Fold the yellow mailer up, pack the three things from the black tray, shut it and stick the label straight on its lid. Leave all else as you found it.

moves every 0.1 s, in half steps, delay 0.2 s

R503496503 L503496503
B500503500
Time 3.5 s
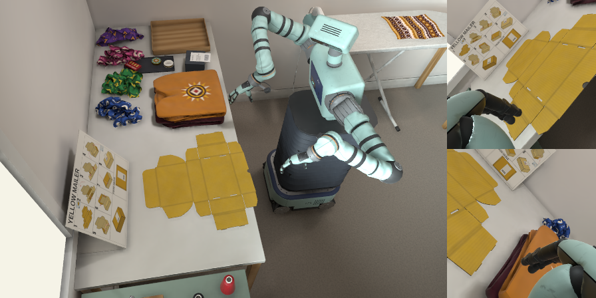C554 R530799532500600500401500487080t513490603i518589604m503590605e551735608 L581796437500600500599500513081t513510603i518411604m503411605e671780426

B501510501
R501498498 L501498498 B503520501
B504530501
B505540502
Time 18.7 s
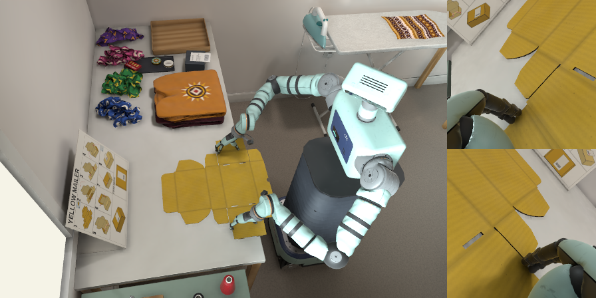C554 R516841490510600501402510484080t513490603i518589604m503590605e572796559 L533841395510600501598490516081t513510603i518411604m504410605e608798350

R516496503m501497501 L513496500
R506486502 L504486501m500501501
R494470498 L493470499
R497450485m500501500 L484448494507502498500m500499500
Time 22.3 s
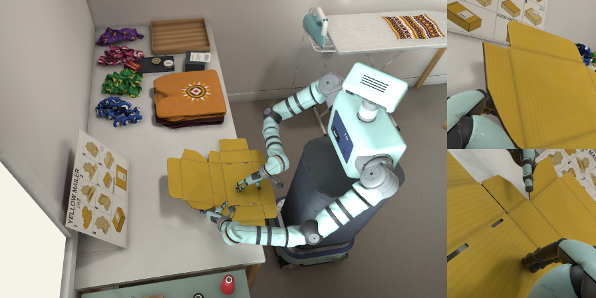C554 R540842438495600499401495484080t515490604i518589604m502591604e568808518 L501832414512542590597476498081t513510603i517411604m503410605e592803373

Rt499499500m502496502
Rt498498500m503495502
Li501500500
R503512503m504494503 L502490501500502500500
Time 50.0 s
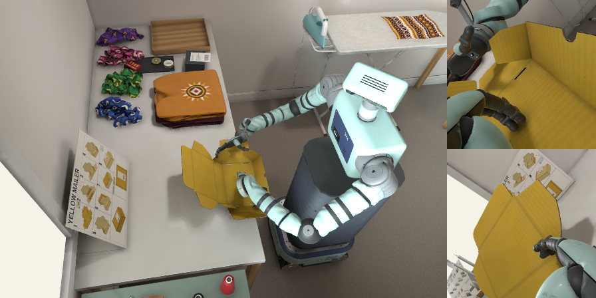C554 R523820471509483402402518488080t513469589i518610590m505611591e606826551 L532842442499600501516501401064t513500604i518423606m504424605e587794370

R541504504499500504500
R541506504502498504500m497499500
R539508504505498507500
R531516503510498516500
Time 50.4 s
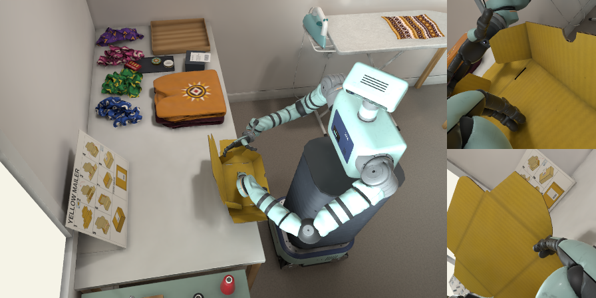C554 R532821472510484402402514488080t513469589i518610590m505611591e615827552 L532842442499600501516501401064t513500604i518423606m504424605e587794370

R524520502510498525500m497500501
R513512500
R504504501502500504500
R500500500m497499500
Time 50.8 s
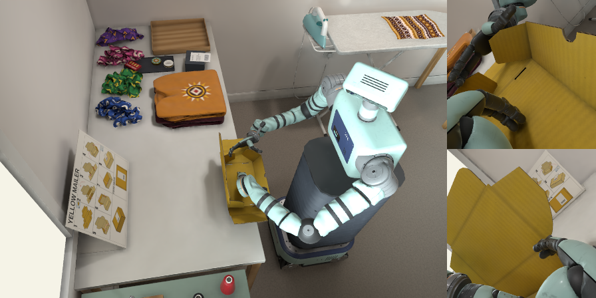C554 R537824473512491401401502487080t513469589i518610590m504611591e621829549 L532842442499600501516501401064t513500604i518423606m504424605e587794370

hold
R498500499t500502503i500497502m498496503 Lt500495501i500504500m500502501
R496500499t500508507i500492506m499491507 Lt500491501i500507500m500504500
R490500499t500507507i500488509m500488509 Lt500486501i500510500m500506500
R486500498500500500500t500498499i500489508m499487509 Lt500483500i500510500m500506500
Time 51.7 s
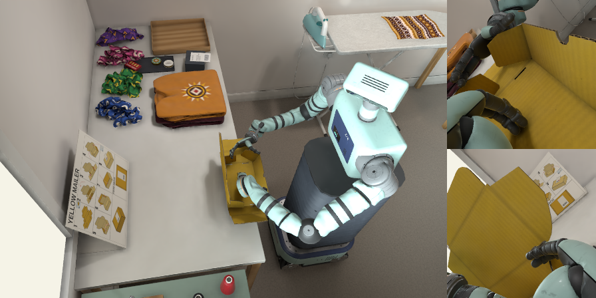C554 R534825472512491401401501488080t513470591i518595601m504594603e618830547 L532842442499600501516501401055t513498604i518430606m504430605e587794370

R492504501502500501500t499512508i500496501m499499500 Lt501482499i500506499
R492506501503500503500t499511506 Lt501481499i500504500m500503500
R493506502503500503500t499508504 L502506501t501481499i500504500m500504500
R493508502t498511504i500490504m497493502 L501466498t501480499
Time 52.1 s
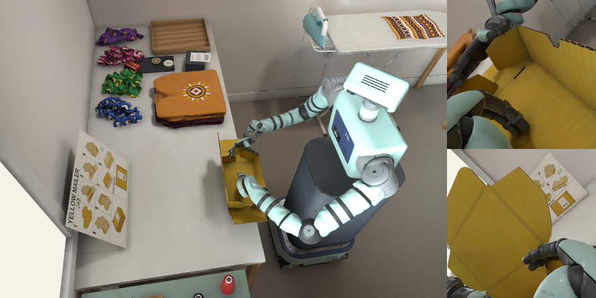C554 R532825472512492401401499488080t514476596i518590603m506590604e617830547 L532842441499600501516501401049t513497604i518437605m504432605e587794370

R493508502502500501500t498513505 L501418496t501482498i500504499m500504499
L502388489t500489498i500506499m500507499e489438467
Rt498509502i500496501 L504390480504500501500t499505501i500497501m500502501
Rt498506501 L504434483
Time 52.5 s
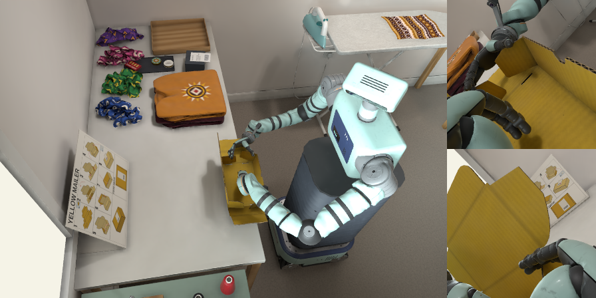C554 R531826473513494401401497488080t515489602i518581607m507582606e616830546 L532834441499600502516502401027t514478603i518441604m504436605e586790367

Rt498505501 L502480491
Rt498506503i500501500m497502500 L500496497501500498500
Rt498502502i500504499m497503500 Lt500501500
R500498500500500500500t498500501i500505499m496504500
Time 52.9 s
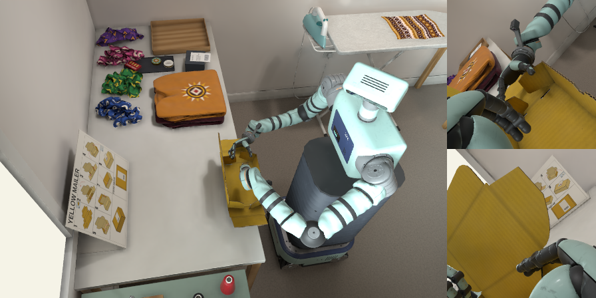C554 R531826473512494401401496488069t514498604i518578607m507581606e616830546 L533819438499600504516504401031t513482604i518439605m504438606e586782362

hold
Rm497502499
hold
hold
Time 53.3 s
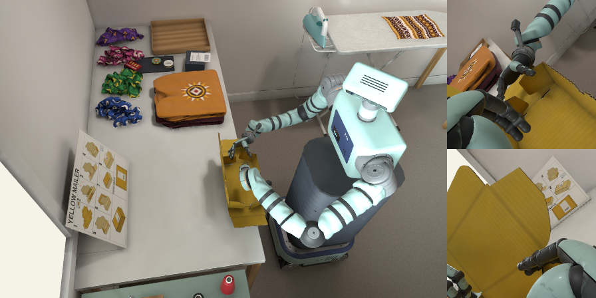C554 R531826472512495401401496488071t514498606i518581607m506583606e616830546 L533819438499600504516504401032t512483604i518439605m504438606e586782362

Rt499500500i500501500
Rt499497499i500502499m498503500
R502504501500500497500i500503499 L503490469506500502500
R500510503500500494500t499496499 L506480426514498502500
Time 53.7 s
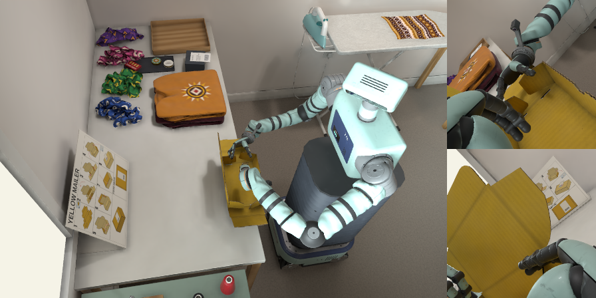C554 R531826472512495401401496488072t513498606i518583606m506583606e616830546 L533819438499600504516504401032t512483604i518439605m504438606e586781362

L510480396521496503500
R501508498i500504499 L511486386523496504500
Rt498498500 L511490383524496502500
L511490383526496504500
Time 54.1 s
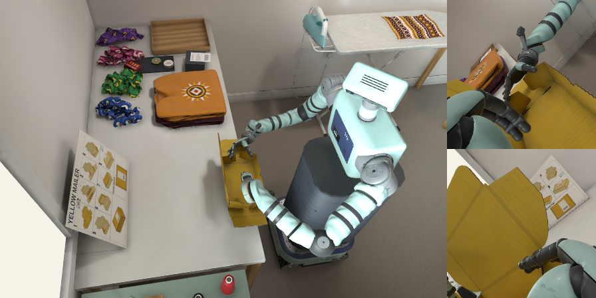C554 R531826473512494401401497488077t515494605i518583606m508585606e616830546 L534816425497599513518514403032t512483604i518439605m504438606e594782352

Rm495502500 L514500383527494505500
L519514385527490505500
L524530389530488508500
L526544396535486509500e568554498
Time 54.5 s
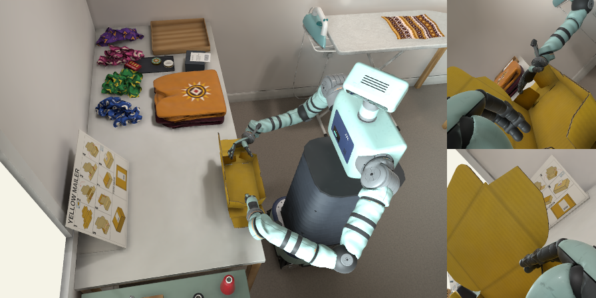C554 R531827473512495401401496488080t516493604i518586605m509585606e616830546 L537815399492594532520533408032t512483604i518439605m504438606e611785341

Rt496499500 L521570429539488510500e549592534
L513598472542490512500e523620575
L504578517530494508500e507600577
L497530553511498502500e502554549
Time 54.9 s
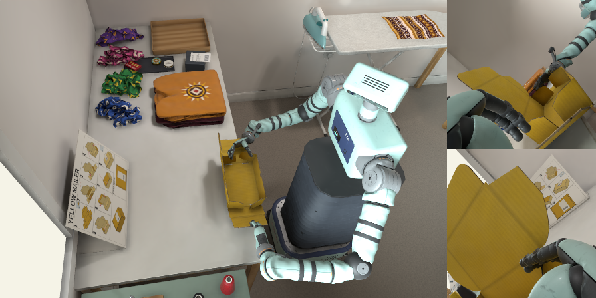C554 R531827473512495401401497488079t517494605i518586605m508586606e616830546 L542824379482582554525557422032t512483604i518439605m504438606e624798342

L491486563498502499500
L489460559491508498500
L486452554487512497500
L483452554481516494500
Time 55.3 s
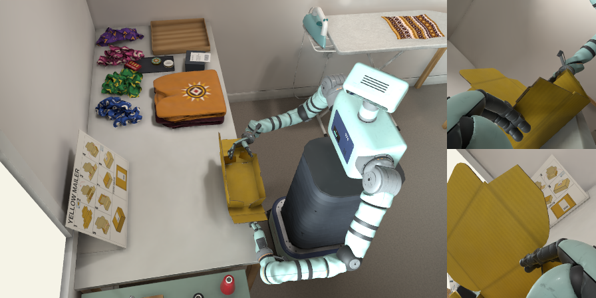C554 R531827472512495401401497488080t516493604i518587605m508586606e616830546 L541832387478574564524567430032t512483604i518439605m504439606e625812353

L487466539485512495500
hold
hold
R499506502i499498501m495492500 L492484525490508499500
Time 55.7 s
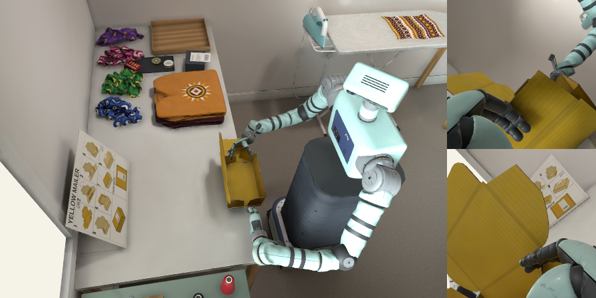C554 R531827473512495401401497488080t516493604i518587605m508586606e616830546 L539824397486581557519558421032t512483604i518439605m504439606e618807351

R496508502500500500500t496503500i499488500m495488499 L484472549480514496500
Rt496507501i499486500m496489499 L482472561475514495500
R496510502500498500500t496508501i500489499 L485478558477512496500
R496510502502498501500t496507502i500493500m497497500 L491484535486508498500m499500499
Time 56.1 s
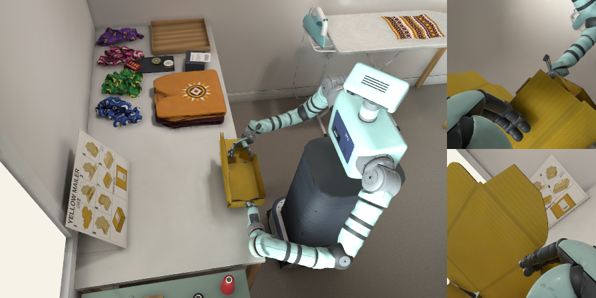C554 R530827473512495401401496488073t517494605i518582606m507577606e616830546 L537821402490585551516552416032t512483604i518439605m504439606e613804352

R497510500502500501500t496507501i500494500m497497500 L498492511
Ri500495500m497497500
R497508500498500499500
R496510502498500499500t497503499i500497500m497498500 Lm500498501
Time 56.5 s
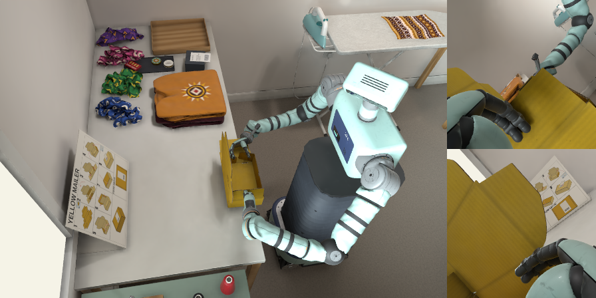C554 R530828473513497401401494487053t516503607i518569606m507569605e615830545 L535818410495591542511542410031t512483604i518439605m503440605e606800353

R497510500498500499500
R499510502t496502499i500497500m497499500 Lm500498501
R497510503498500499500t496502499i500497500m497498500
R496510502t496502499i500496499m497497500
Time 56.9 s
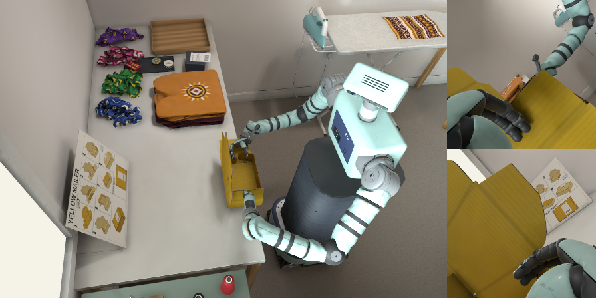C554 R529828473513496401401492487042t517510606i518564606m507565605e614830544 L535818409495591542511542410032t512483604i518439605m503439605e606800353

R497510500500500497500t496503499i500496499m497496500
R499510502500500497500t496507498i500491498m497493499 Lm501499500
hold
Rt496506498
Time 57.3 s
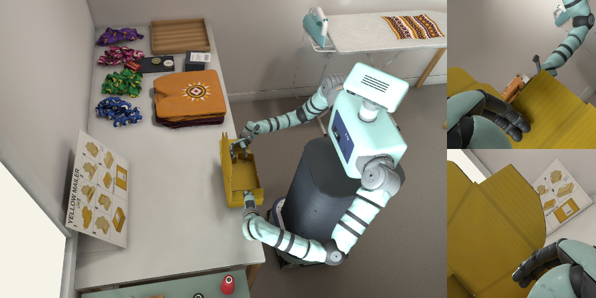C554 R528828473513496401401491487035t517513605i518560605m507562605e614830543 L535818409495591542511542410032t512483604i518439605m503439605e606800353

Rt496505499i500498500
hold
hold
L499498504
Rt497503499
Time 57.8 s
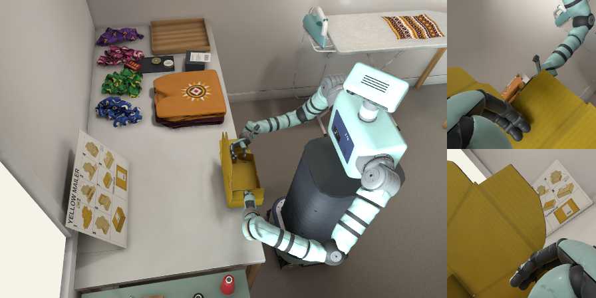C554 R528828473513497401401491488023t517520604i518553604m506559605e614830543 L535818409495591542511542410032t512483604i518439605m504439605e606800353

hold
Lm499499500
hold
hold
L493496526497500500500
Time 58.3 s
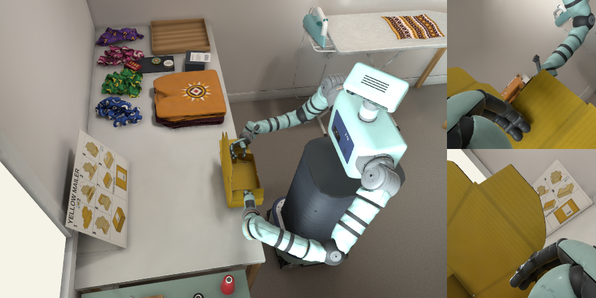C554 R528828473513497401401491488021t517522603i518553604m506559605e614830543 L535818410495591542511542410032t512483604i518439605m504439605e606800353

L487498546493500499500m500498501
L479512543487500500500
L475530532486500498500
L482544524490500499500
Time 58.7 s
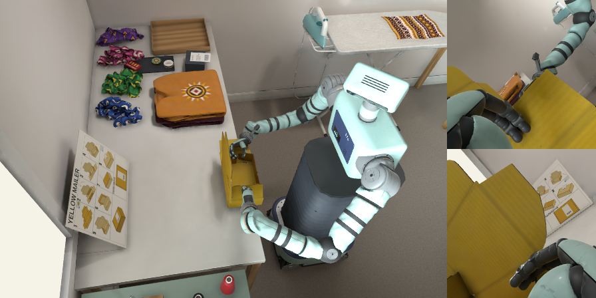C554 R528828473513497401401491488021t517523603i518553604m506559605e614830543 L532819416495593537511538408031t512483604i518439605m503439605e602800357

L490554521493500499500
L496560517486500498500
L497560516476500498500
L498562514461498496500
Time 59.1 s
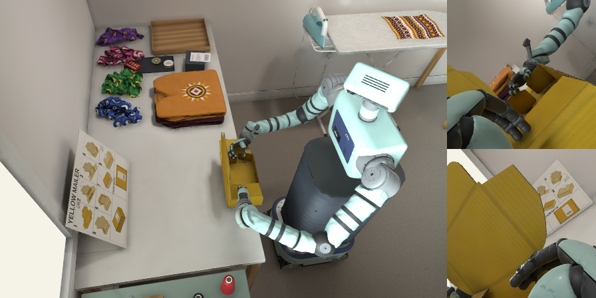C554 R528828473513496401401491488021t517523603i518553604m506559605e614830543 L530828420496595532511532406032t512483604i518439605m503437605e599801361

L499556510453498497500m500501500
R502512501 L499532504467500498500m500502499
Li500502499
L500500500i500503499m500502499
